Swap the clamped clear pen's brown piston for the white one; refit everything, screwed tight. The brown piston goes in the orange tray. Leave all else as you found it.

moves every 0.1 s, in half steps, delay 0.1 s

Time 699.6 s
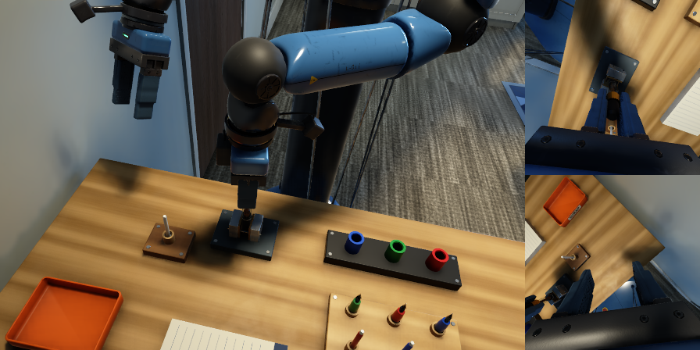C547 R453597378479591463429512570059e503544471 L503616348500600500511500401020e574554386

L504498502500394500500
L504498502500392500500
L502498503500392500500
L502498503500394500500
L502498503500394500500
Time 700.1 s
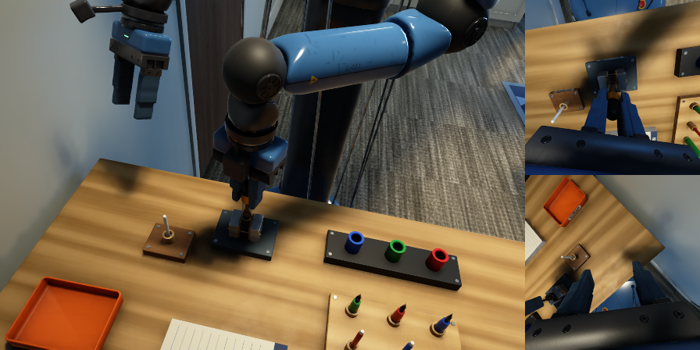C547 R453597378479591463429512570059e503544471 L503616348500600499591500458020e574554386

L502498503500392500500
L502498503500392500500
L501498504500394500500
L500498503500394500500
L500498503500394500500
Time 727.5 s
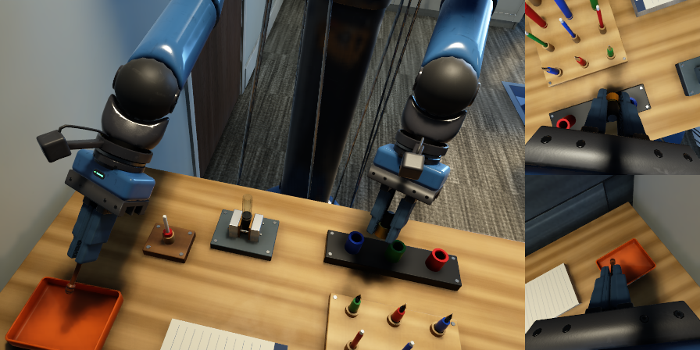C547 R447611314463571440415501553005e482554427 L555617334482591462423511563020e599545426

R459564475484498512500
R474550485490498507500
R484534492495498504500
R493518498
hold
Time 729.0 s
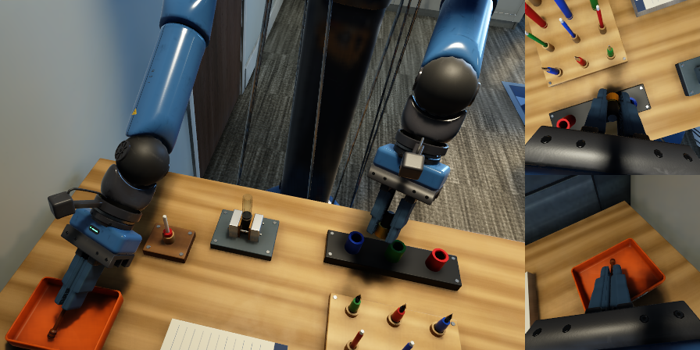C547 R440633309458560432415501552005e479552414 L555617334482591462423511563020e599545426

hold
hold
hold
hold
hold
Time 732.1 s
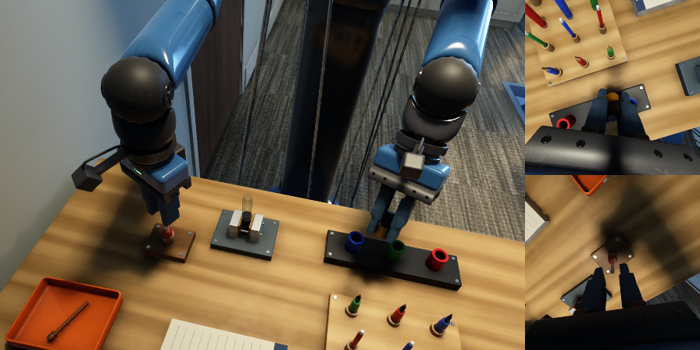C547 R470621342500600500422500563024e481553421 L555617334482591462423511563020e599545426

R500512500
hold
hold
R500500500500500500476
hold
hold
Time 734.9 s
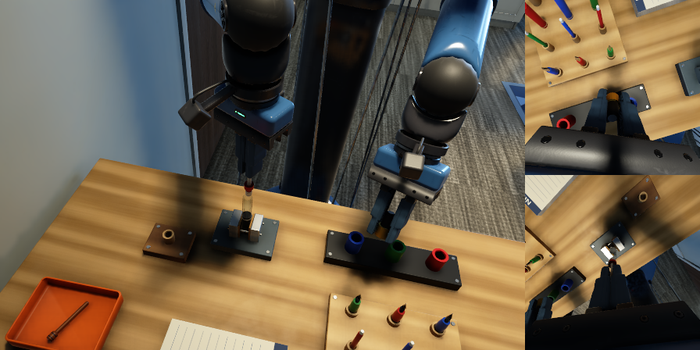C547 R503599348500600500422500563005e485554425 L555617334482591462423511563020e599545426

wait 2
R500502500
R500506500
R498508501
R498510501
R500510500
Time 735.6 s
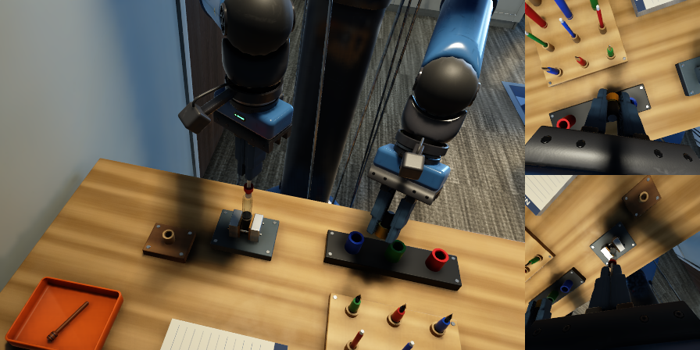C547 R503600348500600500422500563005e485554425 L555617334482591462423511563020e599545426

R500510500
R500508500
hold
hold
hold
R501512502
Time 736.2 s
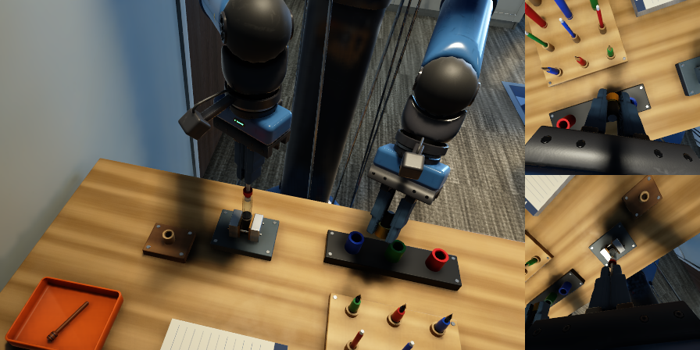C547 R503602348500600500422500563005e485554425 L555617334482591462423511563020e599545426

R501524502
R500532500
R500534500
R501530502
R501524502
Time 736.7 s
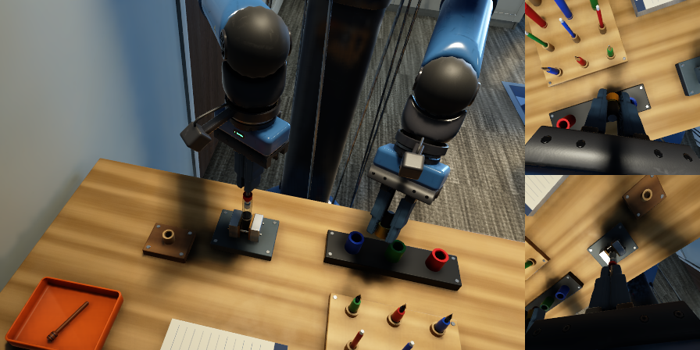C547 R503608348500600500422500563005e485554426 L555617334482591462423511563020e599545426

R500522500
R500518500
R501512502
hold
hold
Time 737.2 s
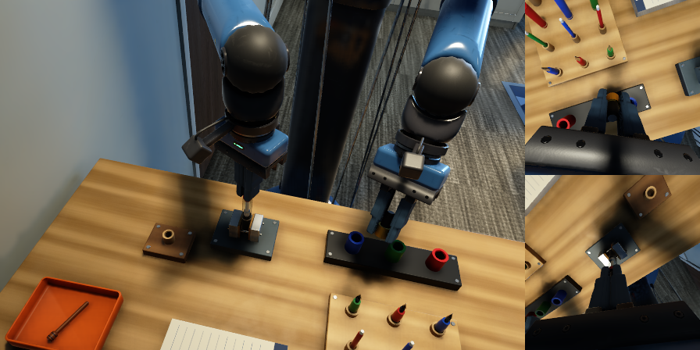C547 R503612348500600500422500563005e485554426 L555617334482591462423511563020e599545426

R500500500
hold
hold
hold
hold
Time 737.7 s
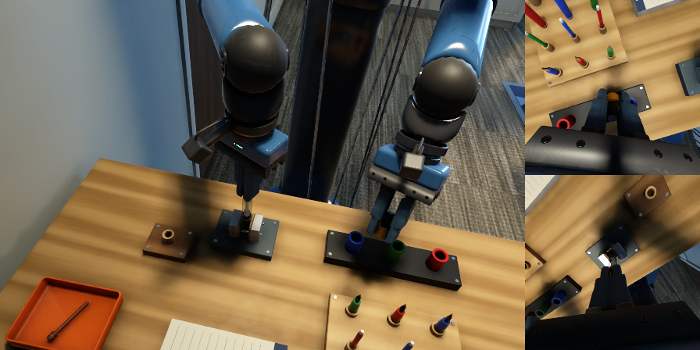C547 R503612348500600500422500563005e485554426 L555617334482591462423511563020e599545426

hold
hold
hold
R500500500500500500522
hold
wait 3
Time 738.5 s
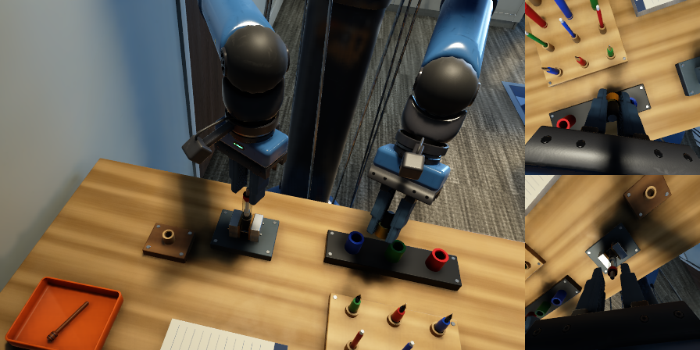C547 R503612348500600500422500563027e485554426 L555617334482591462423511563020e599545426

hold
R500496500
R501484502
R500470503 L498498501
R490452507498500501500 L490496503500506497500
R475442516495502504508 L480494507502512493500
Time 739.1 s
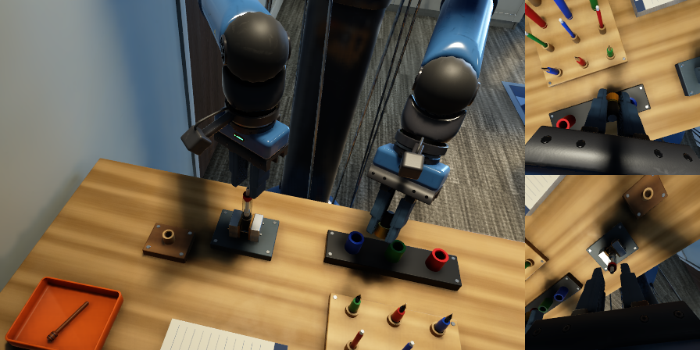C547 R503607348500600499422500563027e485554426 L555617334482591462423512563020e599545426

R448458534489504506500 L467488509504518489500
R424482549484506509514 L455484513505524486500
R413492554481506511500 L445482516507528485500
R413494554481506511506 L434478519511530484500
R413494554480508510500 L425476520514530485500
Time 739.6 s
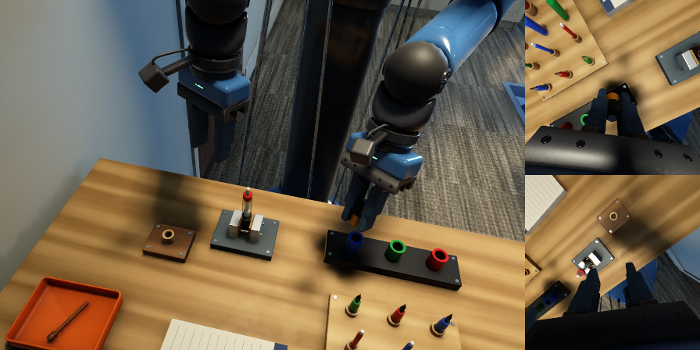C547 R485599359492599486425503566046e482554443 L543613337486594470440516579020e603547417

R415494553480508510507 L419474522515528484500
R415494553481506511500 L415472523517526485500
R416494552481506511505 L413470524519522489500
R424494549482506509500 L412470525519520489500
R435496540485506506500 L413474524519520489500
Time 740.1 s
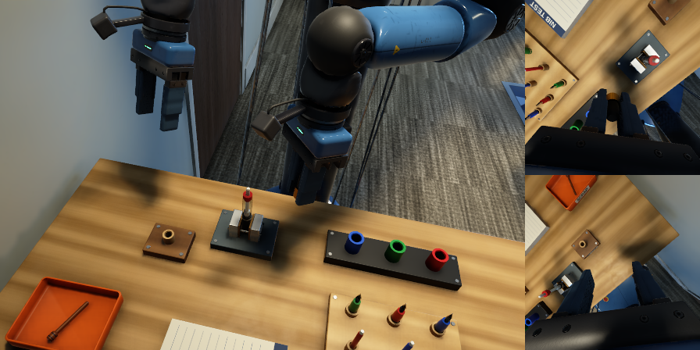C547 R462597374483594469429510569059e490547468 L520605344494599487464510593020e592553398

R453498527489504506500 L421486521518518491500
R470498517494502505500 L436502518515516494500
R486498508 L460524510509512496500
R497500502 L481540504504506499500
L494538502
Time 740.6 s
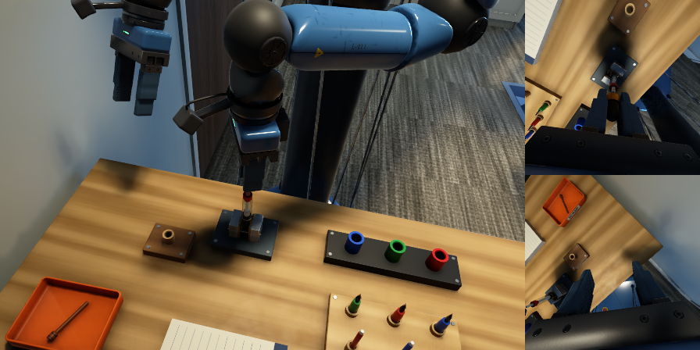C547 R452597380479591463430512570059e504543471 L503606348501600500478500598020e574554386

L501526502
L503514500
hold
hold
hold
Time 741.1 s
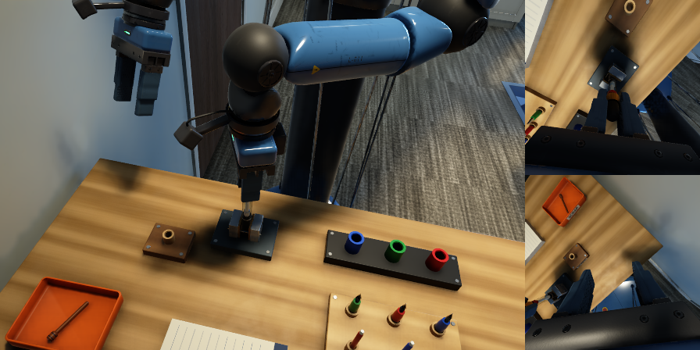C547 R453597380479591463430512570059e504543471 L503612348500600500478500598020e574554386

hold
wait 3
L497500500
L497504500
L500508500
L500510500
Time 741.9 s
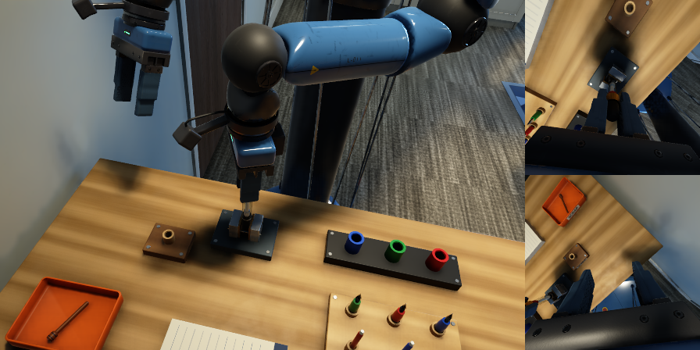C547 R453597380479591463430512570059e504543471 L503612348500600500478500598020e573554386

L500510500
L500510500
L500510500
L500510500
L500508500
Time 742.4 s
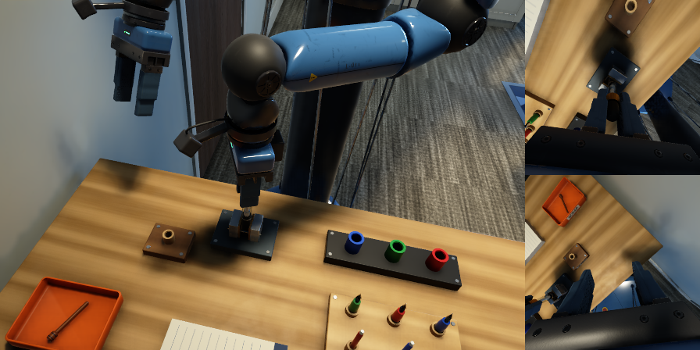C547 R453597380479591463430512570059e504543471 L503615348500600500478500598020e573554386

L500506500
hold
hold
L500506500500546500500
L500506500500592500500
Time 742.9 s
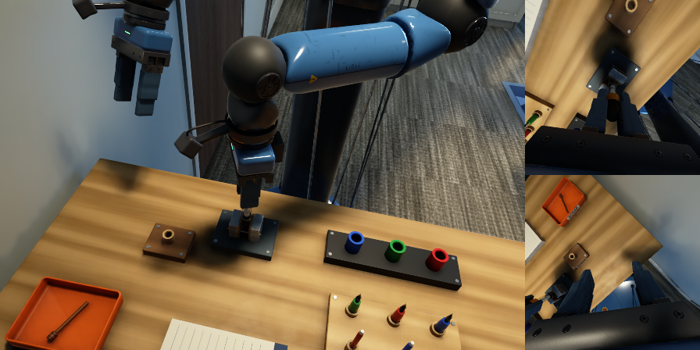C547 R453597380479591463430512570059e504543471 L503615348500600500483500599020e573554386

L500504500500606500500
L500504500500608500500
L500504500500608500500
L500504500500608500500
L500504500500608500500
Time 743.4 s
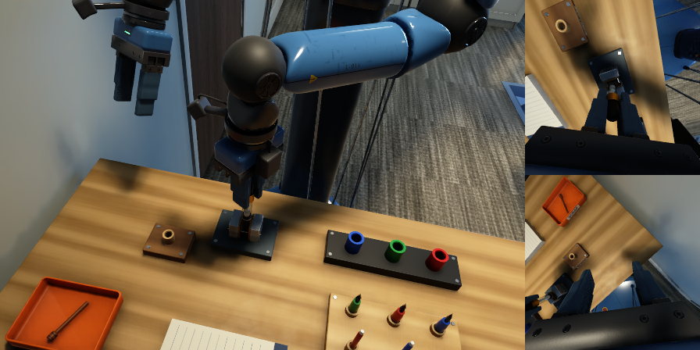C547 R453597380479591463430512570059e504543471 L503615348500600500574500567020e573554386

L500504500500608500500
L499504498500608500500
L499504498500610500500
L499504498500610500500
L499504498500608500500
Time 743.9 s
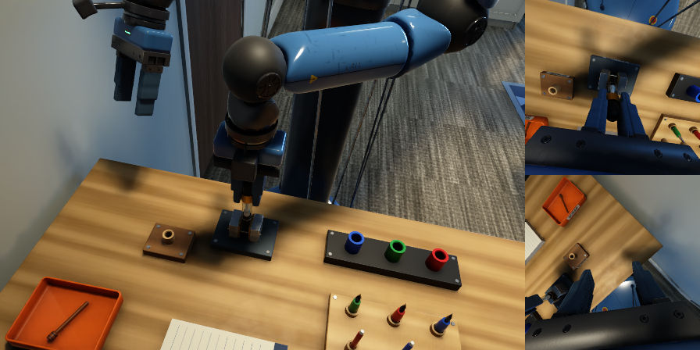C547 R453597380479590463430512570059e504543471 L503615348500600500596500471020e573554386

L499504498500608500500
L499504498500608500500
L497504500500608500500
L497504500500608500500
L497504500500608500500
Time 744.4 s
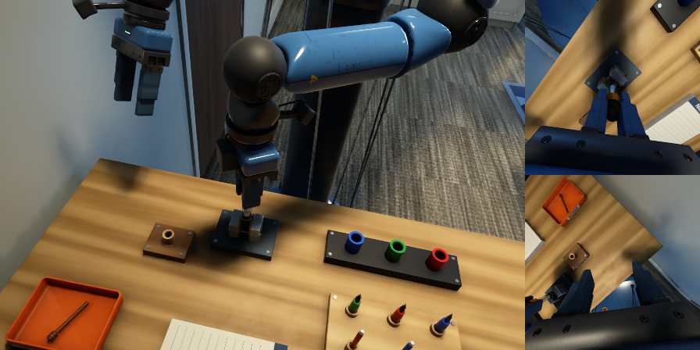C547 R453597380479591463430512570059e504543471 L503615348500600500526500403020e573554386

L497504500500608500500
L497504500500608500500
L497504500500610500500
L498504501500610500500
L498504501500608500500
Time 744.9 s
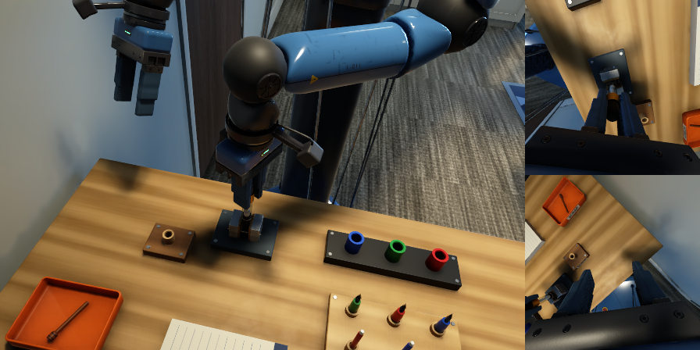C547 R453597380479591463430512570059e504543471 L503616348500600500430500428020e573554386

L498504501500608500500
L498504501500608500500
L498504501500608500500
L498504501500608500500
L498504501500608500500
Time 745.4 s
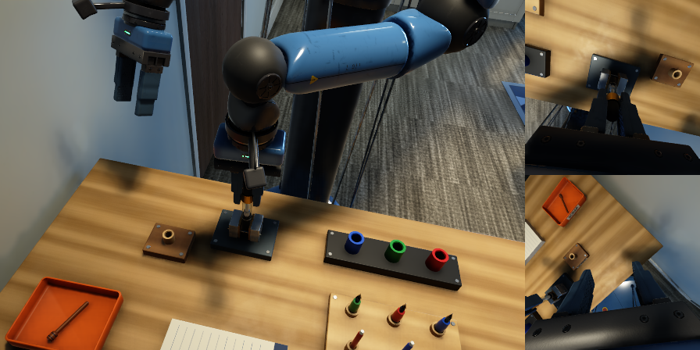C547 R453597380479591463430512570059e504543471 L503616348500600500402500522020e573554386

L498504501500602500500
L498504501500564500500
L500504500500522500500
hold
hold
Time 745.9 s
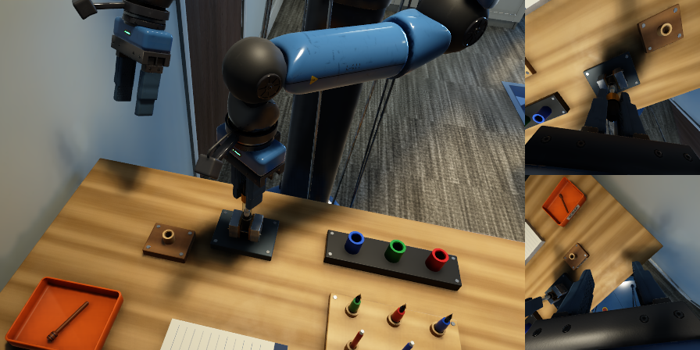C547 R453597380479591463430512570059e504543471 L503616348500600500431500572020e573554386

L500500500
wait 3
L500500500500500500510
L500500500500500500509
hold
hold
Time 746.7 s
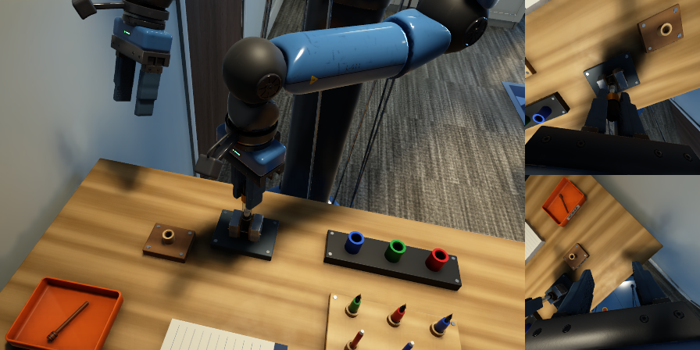C547 R453597380479591463430512570059e504543471 L503616348500600500431500572022e573554386

L500500500500484500500
L500502500500442500500
L500502500500406500500
L500502500500394500500
L500500500500394500500
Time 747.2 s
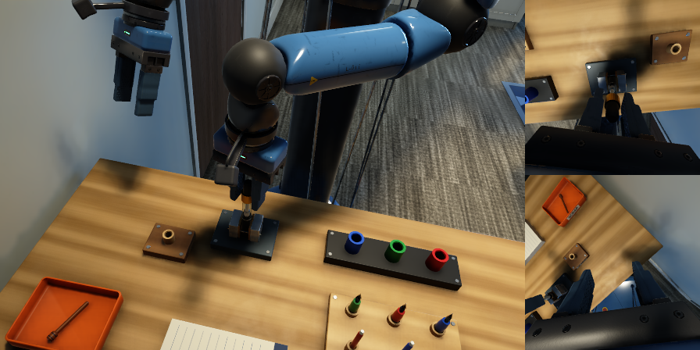C547 R453597380479591463430512570059e504543471 L503616348500600500408500539029e573554386

L500500500500394500500
L500500500500394500500
L500500500500392500500
L500498500500392500500
L501498502500394500500
